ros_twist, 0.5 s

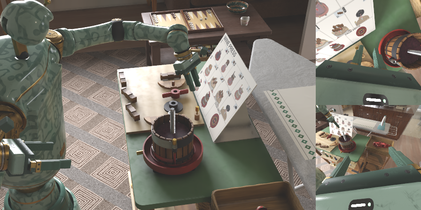R 298 -378 451, 77 51 -38, 61 -75 26, 110. L 618 292 212, 34 -20 -92, -50 -87 1, 29. Base. Camera 636 -1128 1172, -9 80 -60, 100 10 -3

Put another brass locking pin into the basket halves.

right_twist: {linear: {x: 0.000, y: 0.000, z: 0.000}, angular: {x: 0.00, y: 0.00, z: 0.00}}
right_gripper: {position: 0.110}
left_twist: {linear: {x: 0.018, y: 0.073, z: -0.175}, angular: {x: 0.00, y: -0.01, z: 0.44}}
left_gripper: {position: 0.029}
cmd_vel: {linear: {x: 0.000, y: 0.000}, angular: {z: 0.000}}
